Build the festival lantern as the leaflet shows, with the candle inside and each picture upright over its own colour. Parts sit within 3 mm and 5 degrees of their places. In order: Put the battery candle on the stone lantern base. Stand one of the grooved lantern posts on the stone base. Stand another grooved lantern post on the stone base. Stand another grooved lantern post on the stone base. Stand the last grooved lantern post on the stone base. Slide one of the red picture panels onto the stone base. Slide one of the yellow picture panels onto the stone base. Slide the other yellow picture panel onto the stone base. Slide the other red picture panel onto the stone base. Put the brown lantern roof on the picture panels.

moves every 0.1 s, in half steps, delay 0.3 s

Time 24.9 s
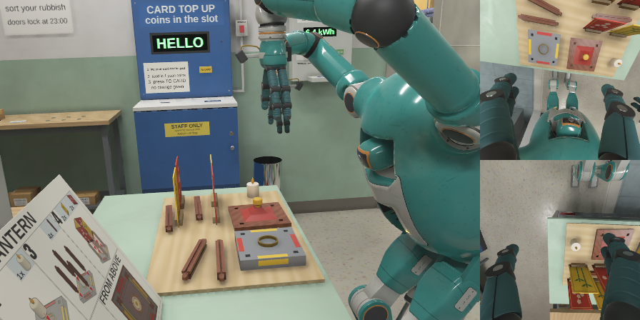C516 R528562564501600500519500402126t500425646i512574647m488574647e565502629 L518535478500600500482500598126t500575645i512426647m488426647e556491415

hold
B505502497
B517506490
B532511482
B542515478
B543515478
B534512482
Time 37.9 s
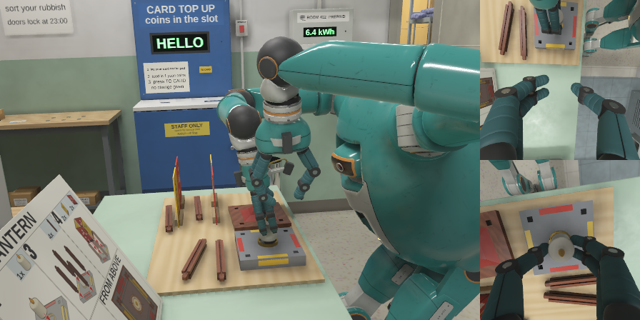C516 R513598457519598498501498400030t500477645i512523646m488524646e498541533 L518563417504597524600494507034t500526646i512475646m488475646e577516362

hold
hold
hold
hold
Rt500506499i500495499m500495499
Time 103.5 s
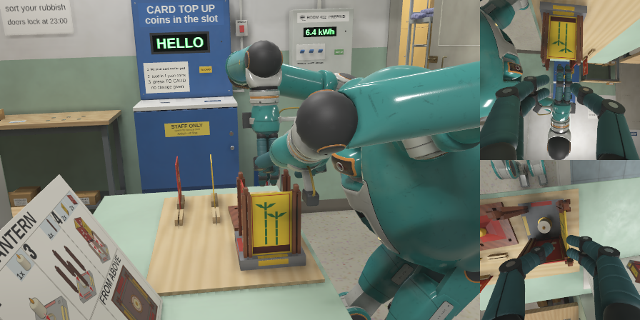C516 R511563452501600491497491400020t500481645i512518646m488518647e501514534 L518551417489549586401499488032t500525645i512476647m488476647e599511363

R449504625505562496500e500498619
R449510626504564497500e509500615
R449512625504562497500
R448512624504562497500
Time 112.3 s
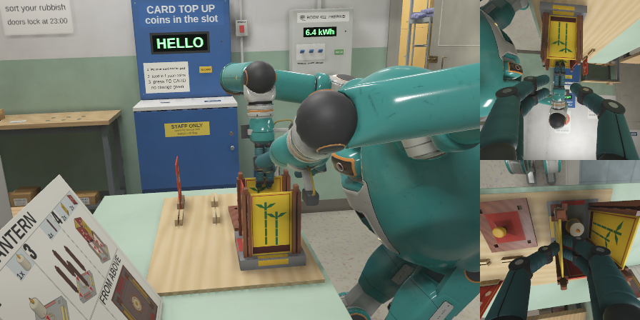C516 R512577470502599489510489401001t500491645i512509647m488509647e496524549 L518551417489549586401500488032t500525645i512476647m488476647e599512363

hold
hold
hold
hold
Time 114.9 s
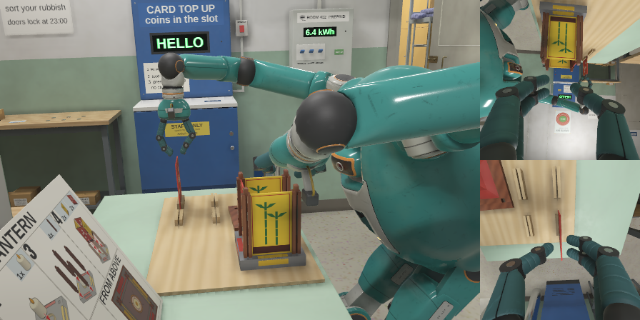C516 R453572533498600499401498490019t500481645i512518647m488518646e504521588 L518551417489549586401500488032t500525645i512476647m488476647e599512363

hold
hold
R498516499
R496532498
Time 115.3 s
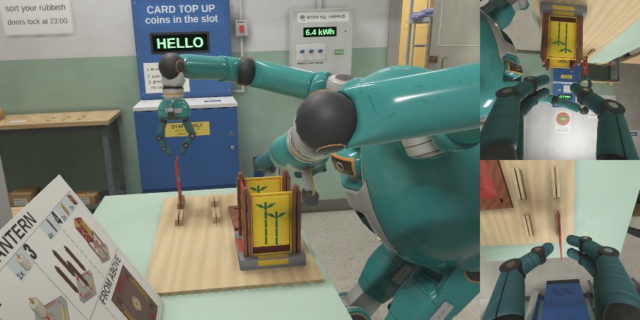C516 R453572532498600499401498490019t500481645i512518647m488518646e504521588 L518551417489549586401500488032t500525645i512476647m488476647e599512363

R496538498
R497532501t500503500i500496500m500496500
R499528502t500504500i500495500m500495500
R500524500i500495500
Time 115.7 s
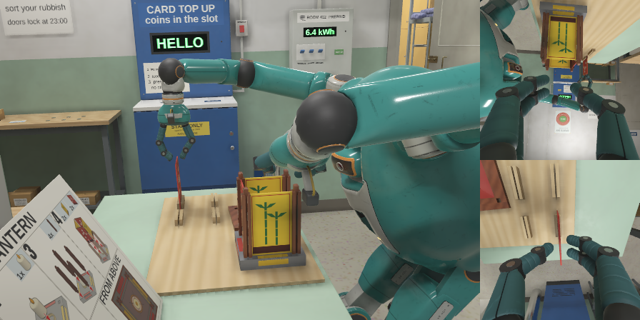C516 R452577532498600499401498490019t500481645i512518647m488518646e503523588 L518551417489549586401500488032t500525645i512476647m488476647e599512363

R500516500t500504501i500495500m500495500
Rt500504501i500495500m500495500
Rt500504500i500495500m500495500
Rt500506500i500495500m500495500
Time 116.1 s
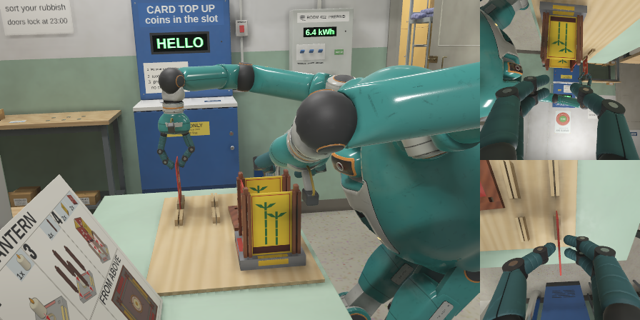C516 R452582532498600499401498490010t500486645i512513647m488513647e503526588 L518551417489549586401500488032t500525645i512476647m488476647e599512363

Rt500506500i500495500m500495500
Rt500503500i500496500m500495500
R500496500t500511494i500490495m500491496
R501476498t500523485i500481489m500482489
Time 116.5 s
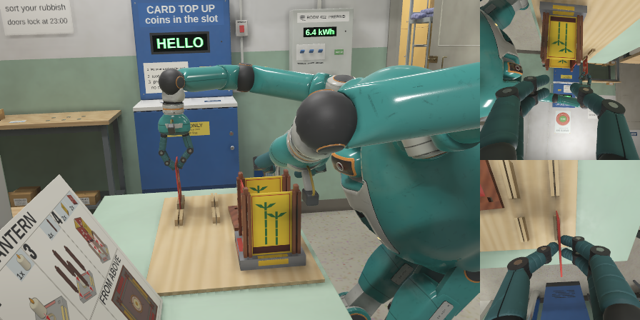C516 R452582532498600499401498490000t500491646i512508647m488508647e503526588 L518551417489549586401500488032t500525645i512476647m488476647e599512363

R505452494t500532477i500475484m500475484
R525434477t500530479i500476486m500476486
R546424454t500530480i500475486e505458487 Le500502500
R562418437499500502500e506450480
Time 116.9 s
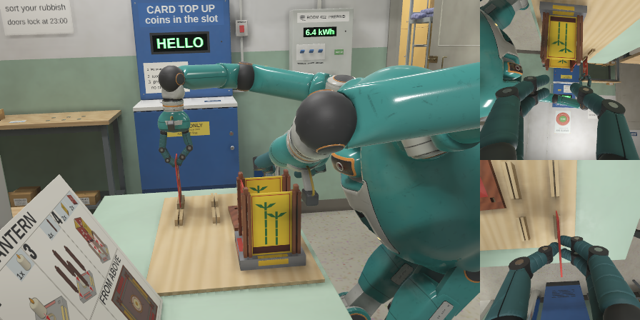C516 R452577532498600499401498490000t500492645i512506646m488506646e503524588 L518551417489549586401500488032t500525645i512476647m488476647e599512363

R570418430
R577422425
R581430420500500500500
R584440415
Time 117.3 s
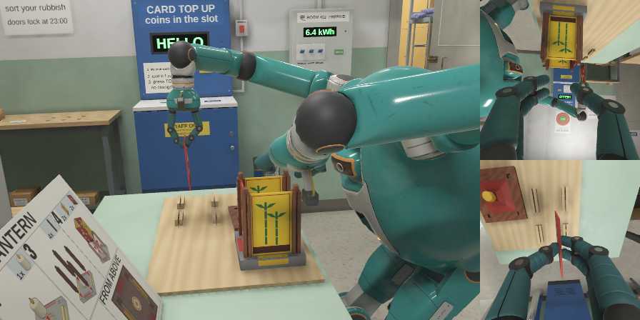C516 R465560519497600499401497490000t500493644i512506646m488506646e504514583 L518551417489549586401500488032t500525645i512476647m488476647e599513363

R585446413499500502500
R588452412e504456435
R589454413499500502500e509454430
R589456411e513454421
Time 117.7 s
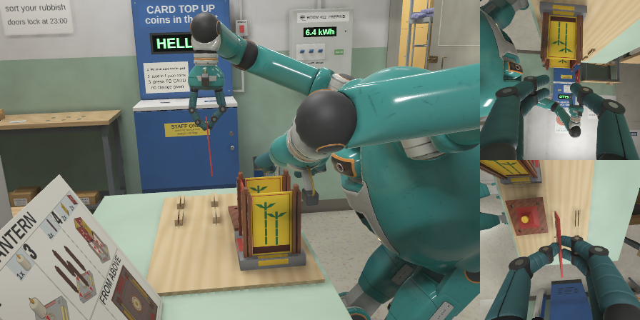C516 R483546501496600499401496490000t500493644i512506646m488506646e504506572 L518551417489549586401500488032t500525645i512476647m488476647e599513363

R590460409
R591472410499500502500
R591484410
R585496413
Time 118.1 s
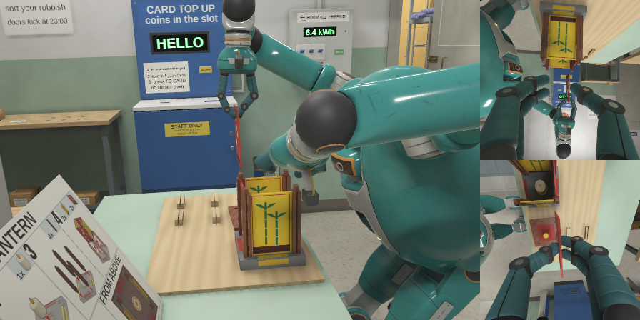C516 R502536482495600499401495490000t500493644i512506646m488506646e507496555 L518551417489549586401500488032t500525645i512476647m488476647e599512363

R577504425
R559508442499500502500
R538506461
R519504481
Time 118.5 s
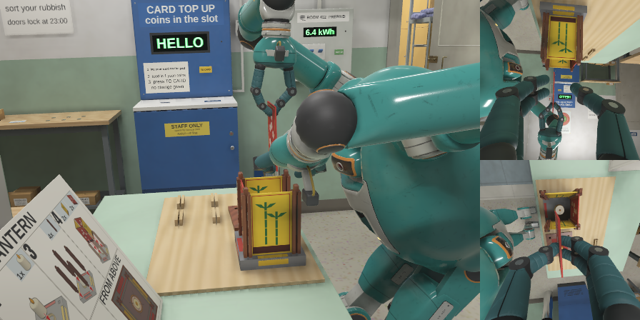C516 R521535463494600499401494490000t500493644i512506646m488506646e512491536 L518551417489549586401500488032t500525645i512476647m488476647e599512363

hold
hold
hold
hold
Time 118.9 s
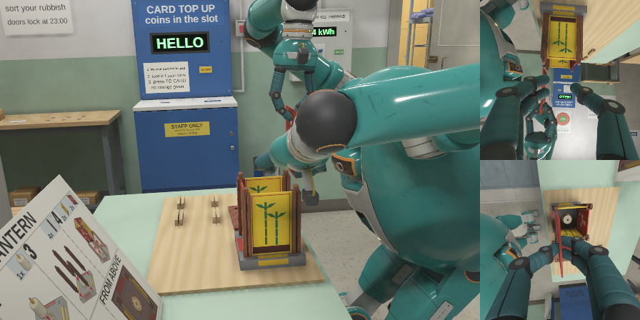C516 R526536458493600499401493490000t500493644i512506646m488506646e514490530 L518551417489549586401500488032t500525645i512476647m488476647e599512363

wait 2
R499508502
R499518502499502502500
R499522502e498500504
R500522500
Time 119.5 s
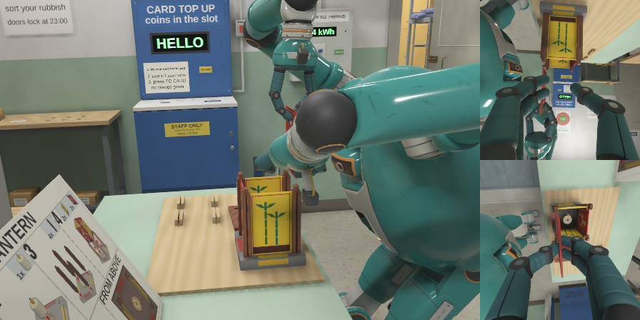C516 R526536458493600498401493490000t500493644i512506646m488506646e514491531 L518551417489549586401500488032t500525645i512476647m488476647e599512363

R500520500
R500520500
hold
hold
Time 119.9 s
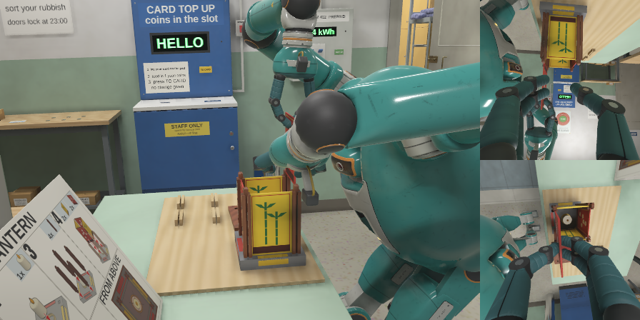C516 R526541458492600498401492491000t500493644i512506646m488506646e513492531 L518551417489549586401499488032t500525645i512476647m488476647e599512363

R500500500
hold
hold
R500520500
R500544500
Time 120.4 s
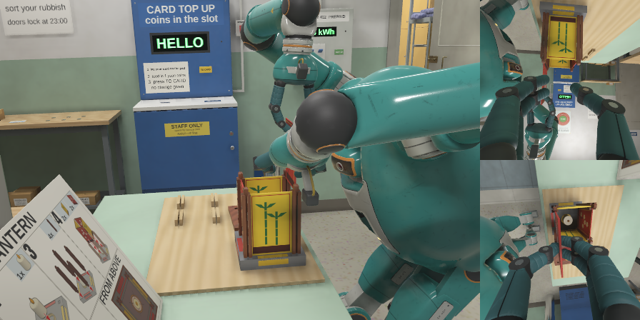C516 R526543458492600498401492491000t500493644i512506646m488506646e513492531 L518551417489549586401500488032t500525645i512476647m488476647e599512363

R500564500
R498572499
R498580499
R501578498e486532493
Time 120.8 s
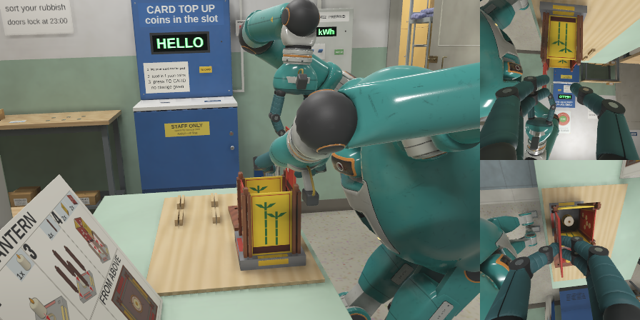C516 R526551458492600498401492491000t500493644i512506646m488506646e510496531 L518551417489549586401500488032t500525645i512476647m488476647e599512363

R500572500e489526495
R500560500
R500546500
R500530500
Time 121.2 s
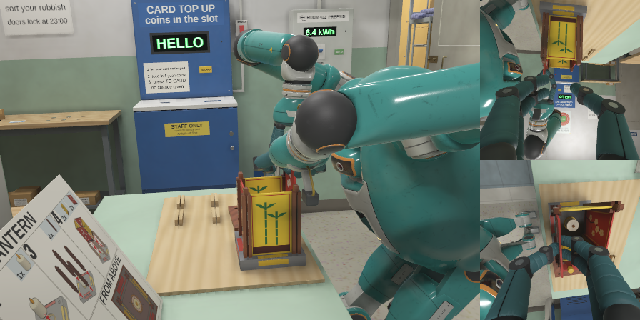C516 R526568458492600498401492491000t500493644i512506646m488506646e507503530 L518551417489549586401500488032t500525645i512476647m488476647e599512363

R500522500
R500518500
R500510500t500529481i500474485m500475486
hold
